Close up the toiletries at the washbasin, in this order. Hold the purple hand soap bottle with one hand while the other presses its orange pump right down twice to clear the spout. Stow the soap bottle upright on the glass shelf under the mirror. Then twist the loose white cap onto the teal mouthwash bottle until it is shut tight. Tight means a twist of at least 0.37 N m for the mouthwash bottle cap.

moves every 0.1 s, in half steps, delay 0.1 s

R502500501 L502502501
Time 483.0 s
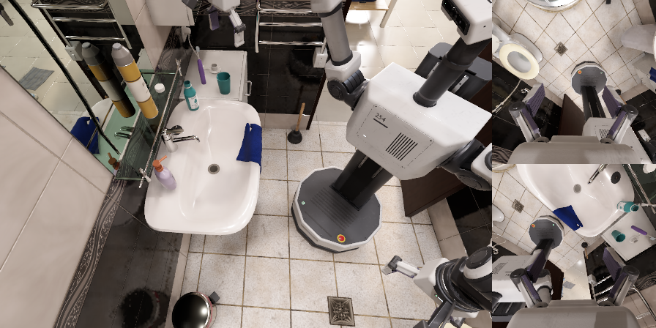C560 R485601412500600500432500574096e549577446 L584640260500600500432500573096e642577313

R499506497497500501500
R495514490494500501500
R486530477488500504500
R475546461482500505500
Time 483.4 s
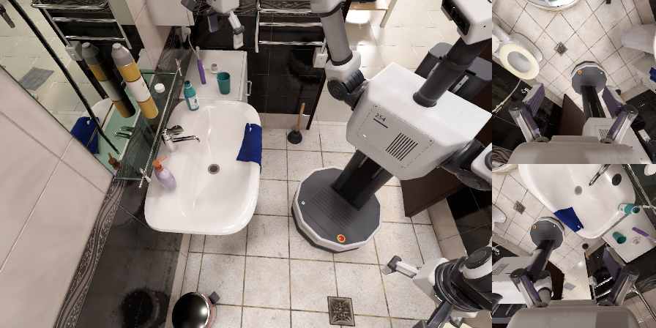C560 R484602411500600498433502574096e549577447 L584641260500600500432500573096e642578313

R464566444474502507500
R457582430466504509500
R450594421459506509500
R450598419454506509497
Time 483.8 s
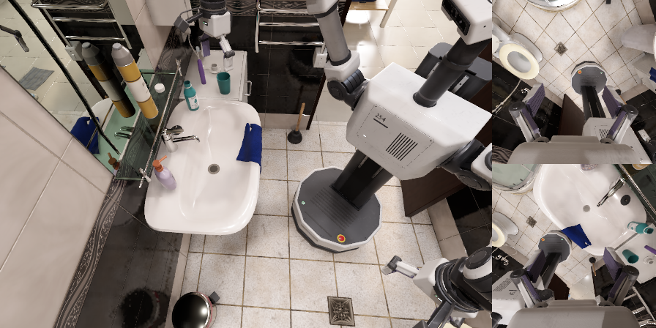C560 R478613401496599483433510574096e546579449 L584641260500600500432500573096e642578313

R451602417451508510500
R451600420451508510496
R453600421450510511500
R451600420452512512500
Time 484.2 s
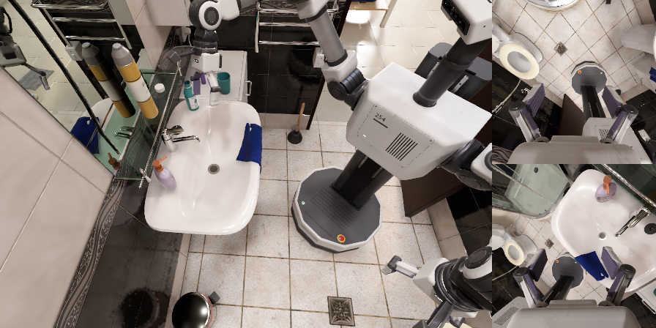C560 R466635383489587453436530570092e538584453 L584640260500600500432500573096e642578313

R452600418455518514500
R455596417459524517500
R455594425468532517500
R453590435479540518497 L504500500
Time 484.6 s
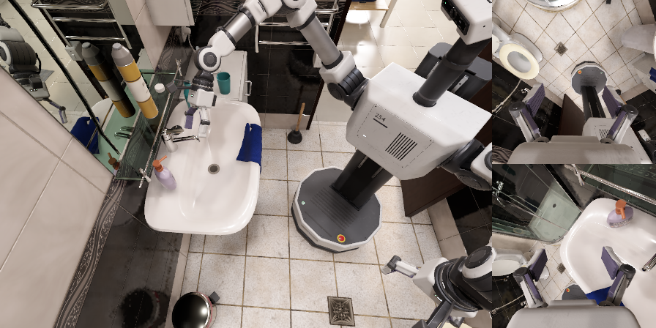C560 R457655367475569433441544568092e529592452 L584641260500600500432500573096e642578313

R453592447492546516500
R454600457504554517500
R455606467515562517500
R457604478524566518500
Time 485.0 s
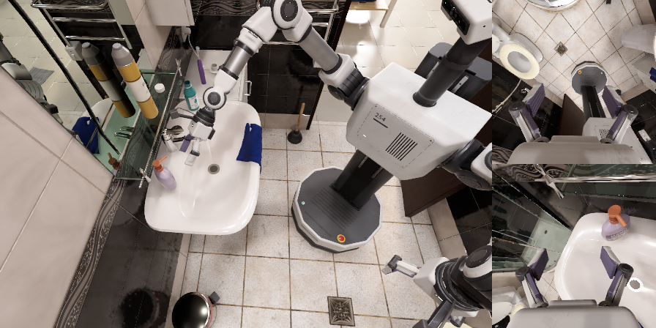C560 R448671357451564440457543580089e524595435 L584640260500600500432500573096e642577313

R462602485530568516500
R467598489534570517500
R472598487535572515497
R481600486535572512500
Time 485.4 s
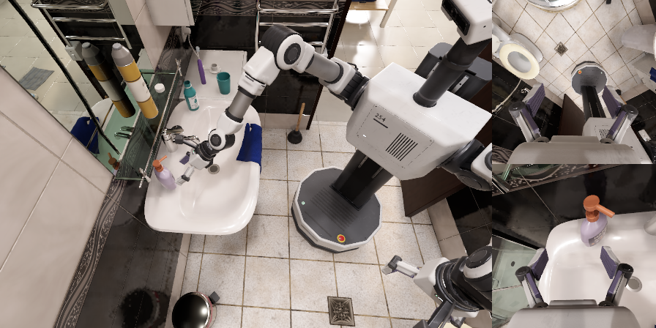C560 R440690353426564479493524597089e524603403 L584640260500600500432500573096e642577313

R493602484531568508500
R510598485522558502500
R520582487515546498500
R520560491509530496500
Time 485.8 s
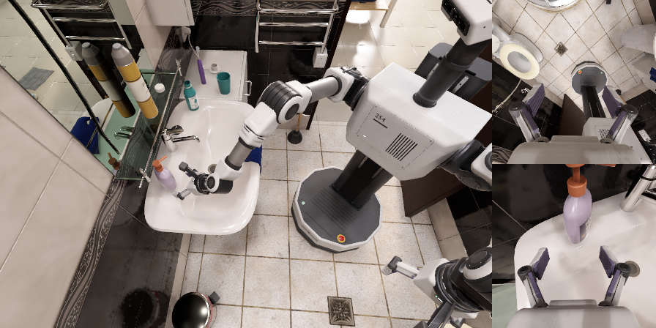C560 R437712350426560530539504592086e524628377 L584640260500600500432500573096e642577313

R514536497504518498500
R507518500
R502506501500502500500
hold
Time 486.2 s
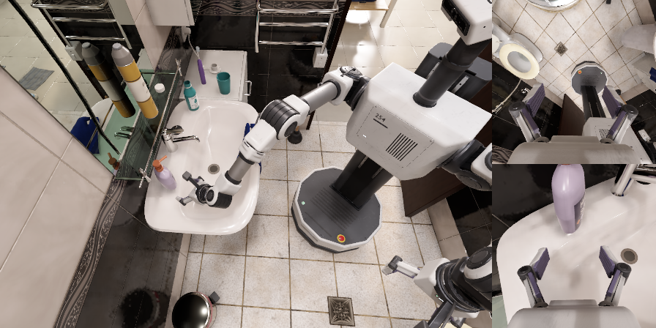C560 R439718349431560540550500587086e524640371 L584640260500600500432500573096e642577313

hold
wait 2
R503500502
hold
R503500502
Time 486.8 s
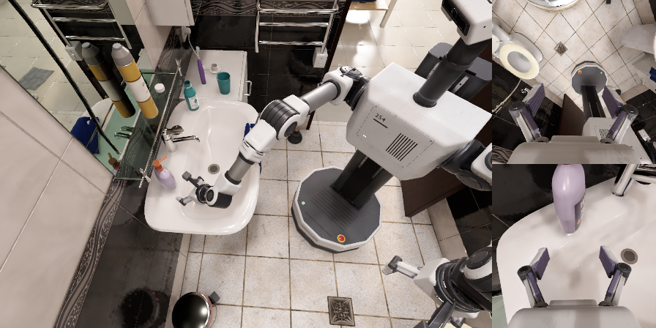C560 R439718349431560539550500587086e524640371 L584640260500600500432500573096e642577313

hold
hold
R479502511500502500500
R458504518500506500500
R436506531500506500500
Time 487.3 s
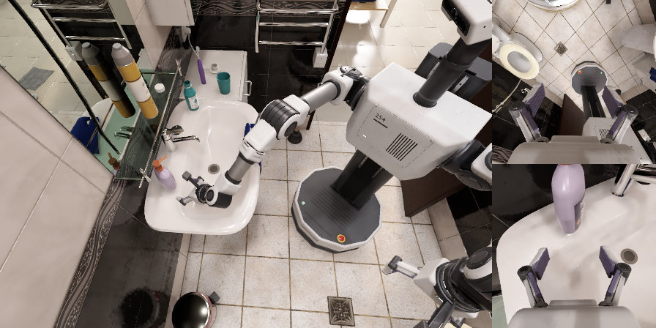C560 R438718349431560540550500587086e524641372 L584640260500600500432500573096e642577313

R427506537502504501500
R428502542
R433500543
R444500536499500502500
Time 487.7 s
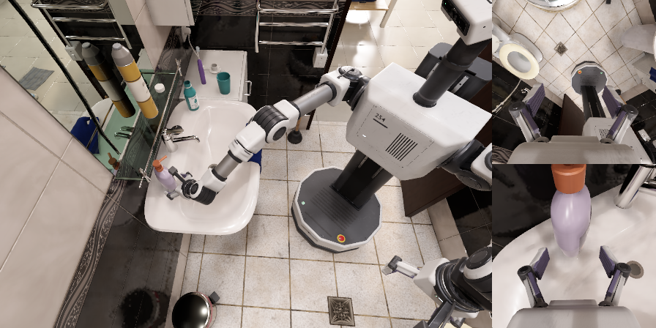C560 R427719355433560543553499585086e517652377 L584640260500600500432500573096e642577313

R459502528
R477500518
hold
hold
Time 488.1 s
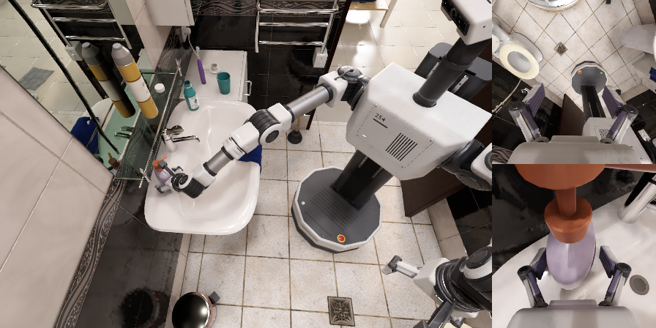C560 R416719361433560543553500585086e514660381 L584640260500600500432500573096e642577313

R502500501500500500460
R502500501500500500460
R503502502500500500460
R503500502501500503460
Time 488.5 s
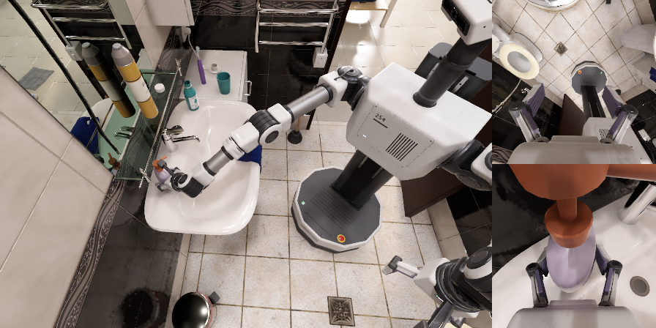C560 R416719362433560543553500585059e514661381 L584640260500600500432500573096e642577313

R503500502500500500490
R502500501500500500490
R502500501500500500490
hold
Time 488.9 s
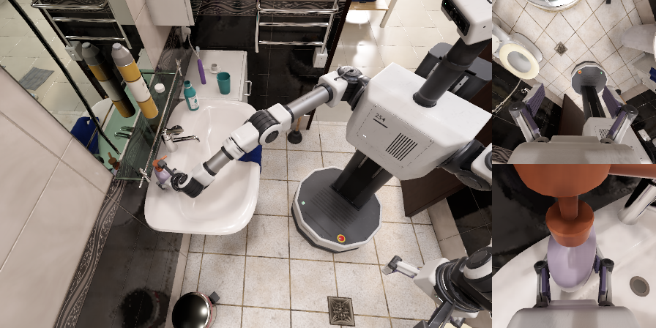C560 R416719362432560543553500585055e514661381 L584640260500600500432500573096e642577313

hold
hold
R503500502
hold
hold
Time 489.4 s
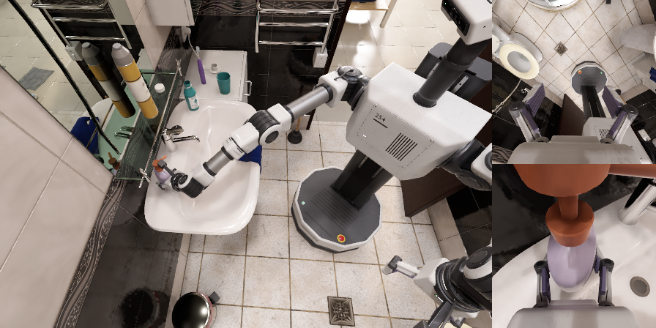C560 R416719362432560543553500585055e514661381 L584640260500600500432500573096e642577313

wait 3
R504500500
hold
hold
R506498502
R512492500
R523486498
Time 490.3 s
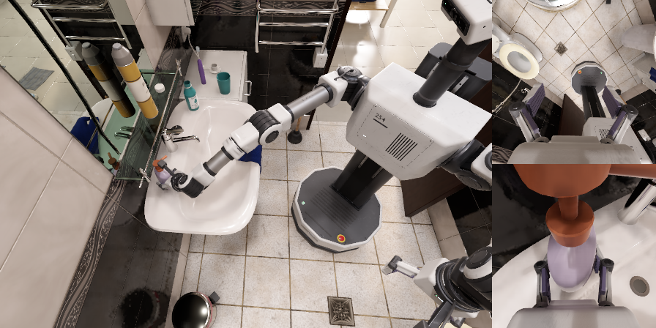C560 R416719362432560543553500585055e514660381 L584640260500600500432500573096e642577313

R536480495500498500500 L501502503
R559476485499492502500 L493504507502506504500
R580474475499484502500 L479510518507514507500
R601476464500474500500 L454520535515528517500
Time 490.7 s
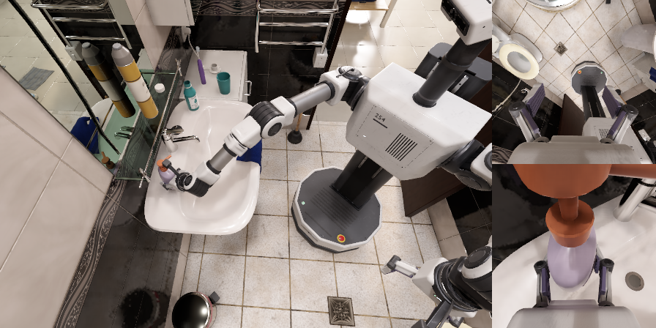C560 R422716360431560541551500586055e516647380 L583641260499600501433499574096e642577313

R611478459501468498500 L432528552522542526491
R620480455501464498500 L412536565528554534500
R624480450501460498500 L398540575530560543474
R622482445501458498500 L393540579530560547500
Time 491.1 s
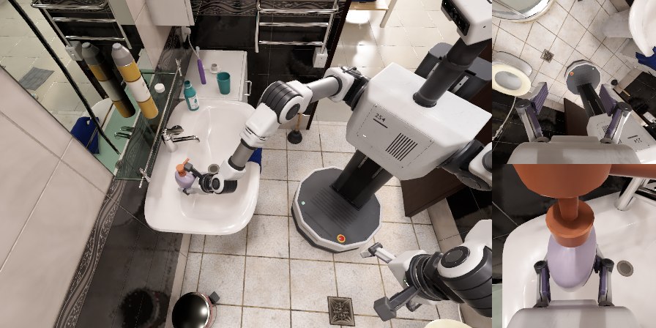C560 R440712353424559528535500594055e526625376 L573644267489599512451484585088e636580313

R618484440500456500500 L391540580529560551471
R613488437498454499500 L395540580530560554500
R607492435498452499500 L397542581530558554471
R599498444501448498500 L398542583529558556500
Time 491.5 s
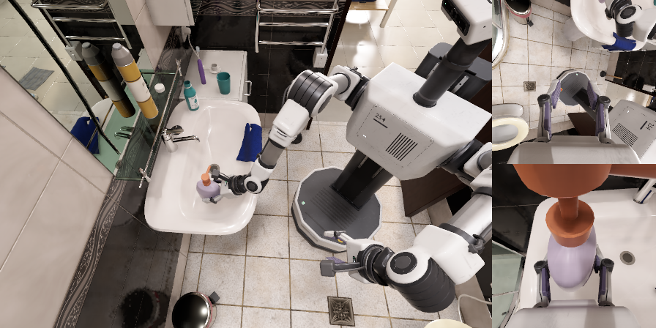C560 R463709342419558506507500600055e543612369 L552652282472588538496459591048e624588311

R588504458503448499500 L401540582528556558472
R576510472503448499500 L403540583527554562500
R568512479503448499500 L406542585526550564484
R564510481497448498500 L408544586524548567500
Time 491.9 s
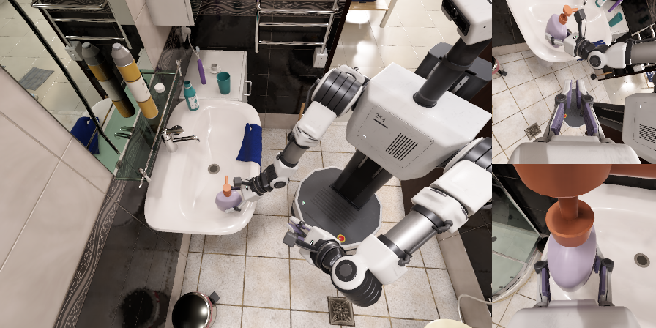C560 R484709332422559476470499595055e556608365 L530661300464563569552452571007e610603308

R566510482492448495500 L412544587522542570500
R572512484488450490500 L423540581521534568500
R573512485487452487500 L434534574520526562500
R560508488487464487500 L456524555515518547500
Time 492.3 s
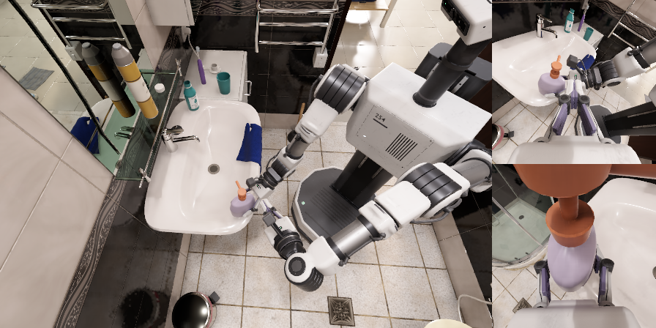C560 R495711329434559454443501582055e556606366 L514668314466540585583472547000e596624307

R543504492490476489500 L474516538512510534500
R524500496494486494500 L488508519
hold
hold
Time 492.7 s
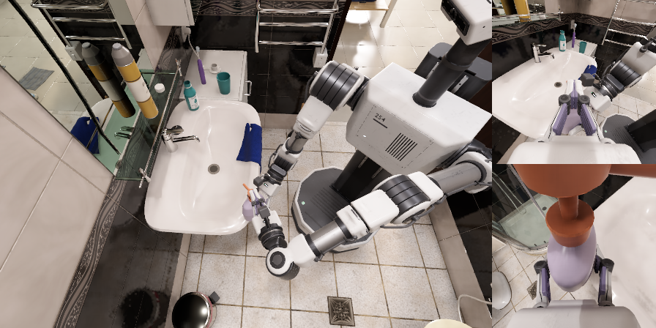C560 R506713327450560437428511568055e554605368 L506672324467522592593493535000e591637308

hold
hold
L504500500499500502500
hold
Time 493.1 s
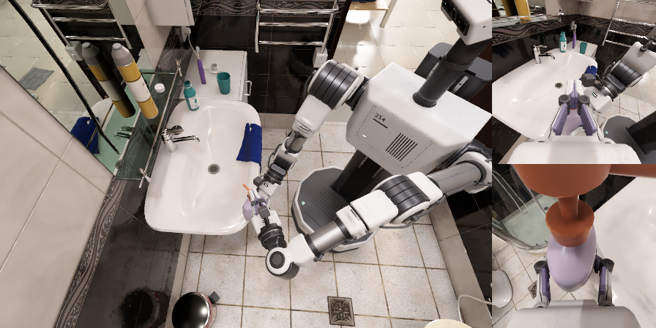C560 R506712327452560436427512567055e553605369 L505672325467521592593494535000e591637308

R501500498
hold
hold
hold
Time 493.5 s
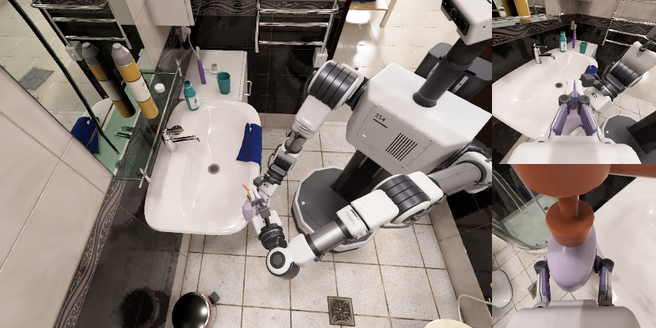C560 R506713327452560436427512567055e553605368 L506672324467522592593495535000e591637308

L498520511
L495538518
L497548517
L503542507
L507536500
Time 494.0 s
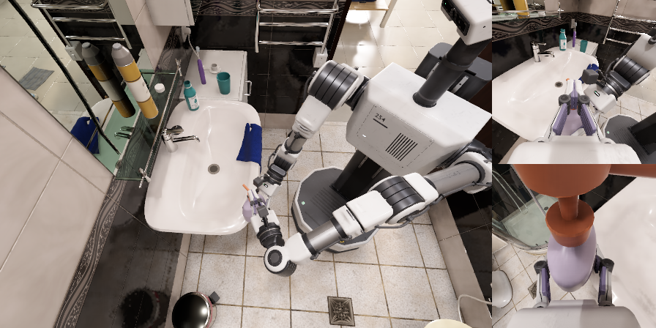C560 R506713327452560436427512567055e553605368 L504678327467521592594495535000e590640309

L507532500
L504524500
hold
hold
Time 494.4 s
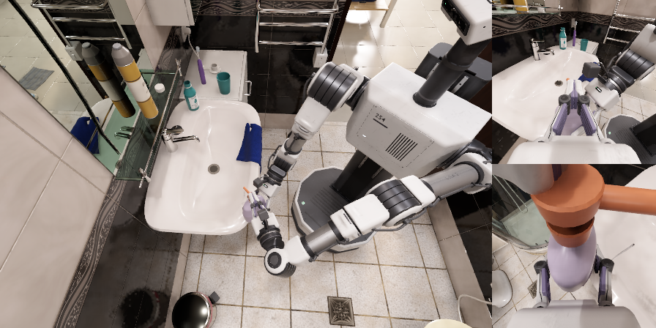C560 R506714327452560436427512567055e553606368 L505682326466520592593495535000e590643308

hold
hold
hold
hold
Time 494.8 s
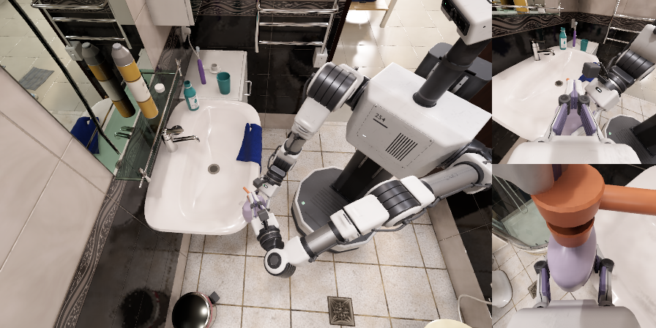C560 R506714326452560436427512567055e552606368 L505682326466520592593495535000e590643308

hold
hold
hold
hold
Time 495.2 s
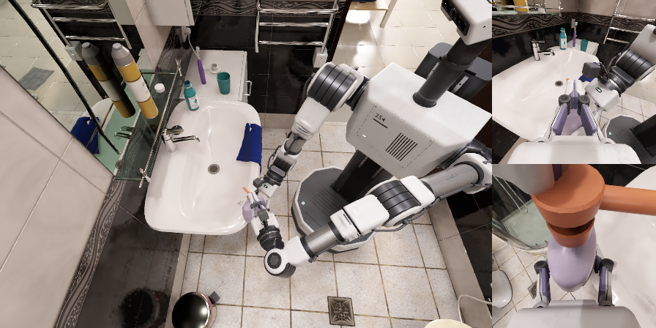C560 R506714326452560436427512567055e553606368 L505682326466520592593495535000e590643308

hold
hold
hold
hold
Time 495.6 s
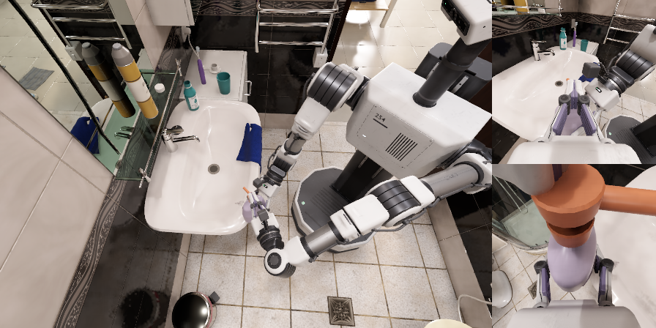C560 R506714326452560436427512567055e553606368 L505682326466520592593495535000e590643308

hold
hold
hold
hold
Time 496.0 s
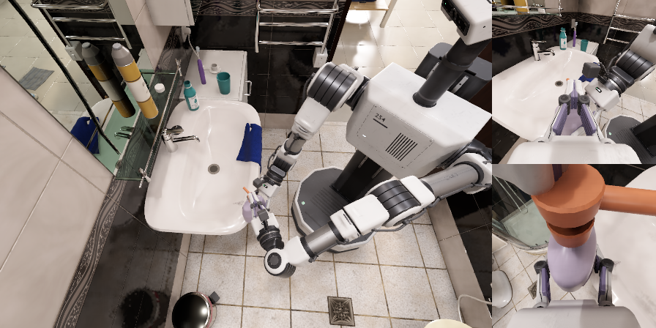C560 R506714326452560436427512567055e553606368 L505682326466520592593495535000e590643308

hold
hold
hold
hold
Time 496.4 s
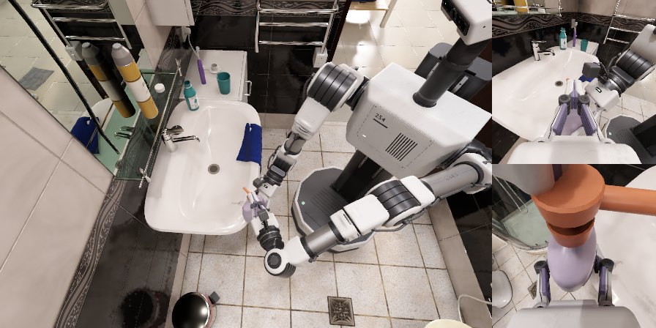C560 R506714326452560436427512567055e553606368 L505682326466520592593495535000e590643308

hold
hold
hold
hold
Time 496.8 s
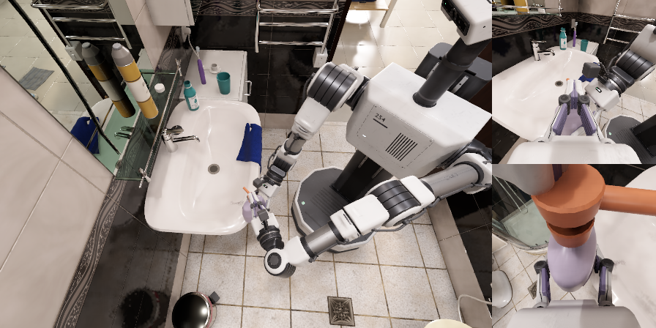C560 R506714326452560436427512567055e553606368 L505682326466520592593495535000e590643308

hold
hold
hold
hold
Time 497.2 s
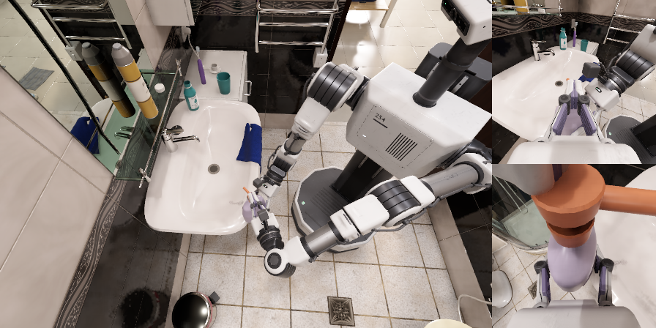C560 R506714326452560436427512567055e553606368 L505682326466520592593495535000e590643308

hold
hold
hold
hold
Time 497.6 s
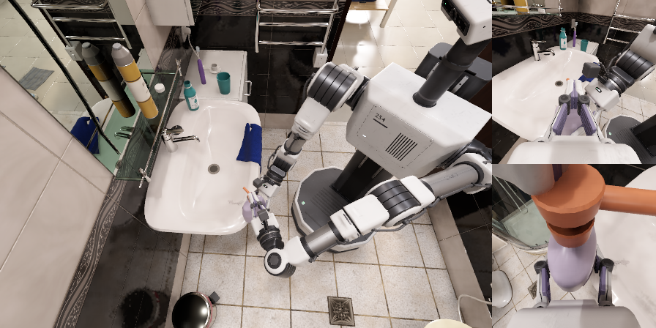C560 R506714326452560436427512567055e553606368 L505682326466520592593495535000e590643308

hold
hold
hold
hold
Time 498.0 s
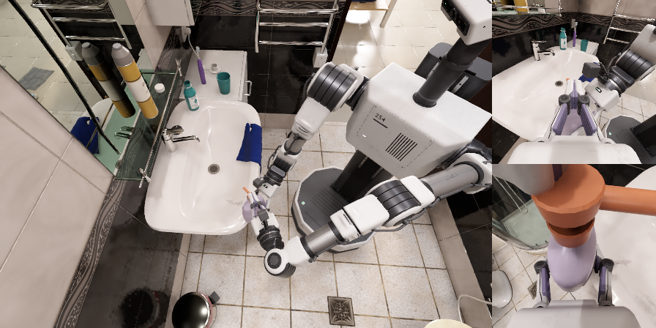C560 R506714326452560436427512567055e553606368 L505682326466520592593495535000e590643308

hold
hold
hold
hold
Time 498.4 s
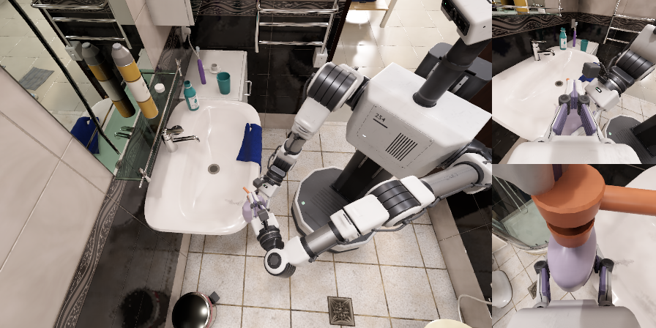C560 R506714326452560436427512567055e553606368 L505682326466520592593495535000e590643308

hold
hold
hold
hold
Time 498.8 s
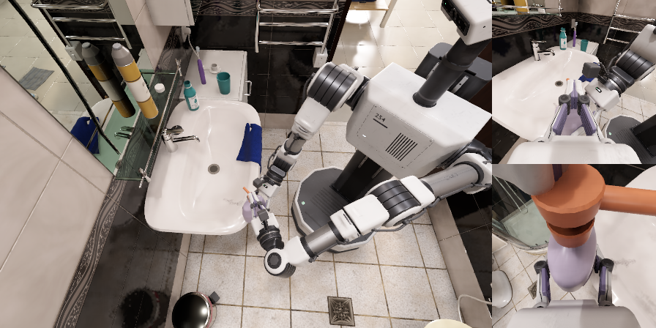C560 R506714326452560436427512567055e553606368 L505682326466520592593495535000e590643308

hold
hold
hold
hold
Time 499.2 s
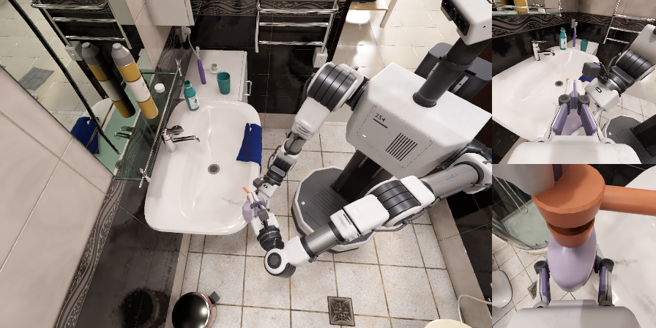C560 R506714326452560436427512567055e553606368 L505682326466520592593495535000e590643308

hold
hold
hold
hold
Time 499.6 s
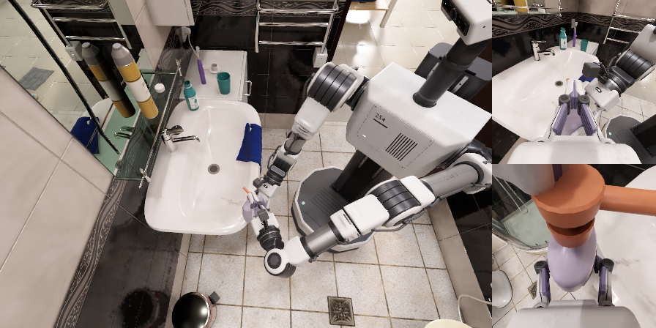C560 R506714326452560436427512567055e553606368 L505682326466520592593495535000e590643308

hold
hold
hold
hold
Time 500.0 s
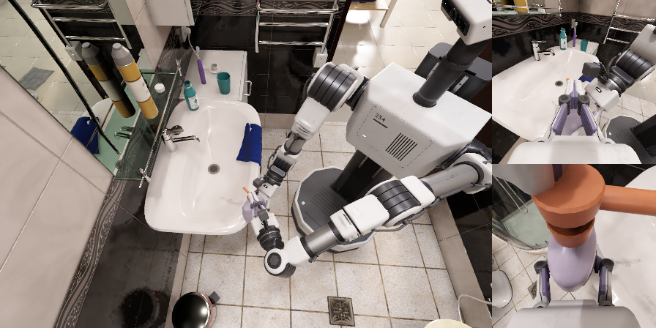C560 R506714326452560436427512567055e553606368 L505682326466520592593495535000e590643308

hold
hold
hold
hold
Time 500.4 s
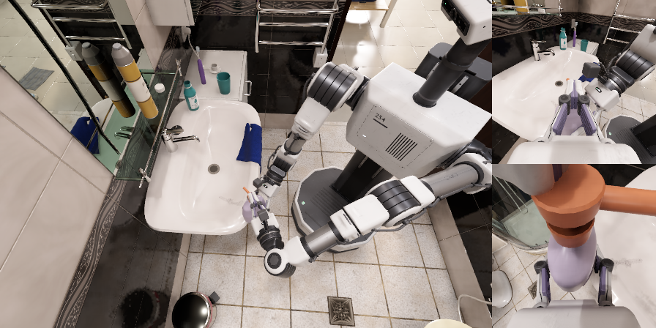C560 R506714326452560436427512567055e553606368 L505682326466520592593495535000e590643308

hold
hold
hold
hold
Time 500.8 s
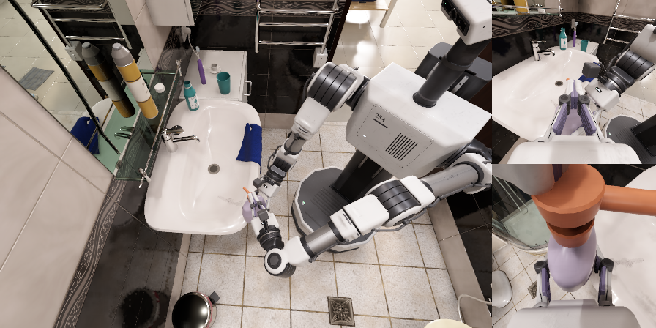C560 R506714326452560436427512567055e553606368 L505682326466520592593495535000e590643308

hold
hold
hold
hold
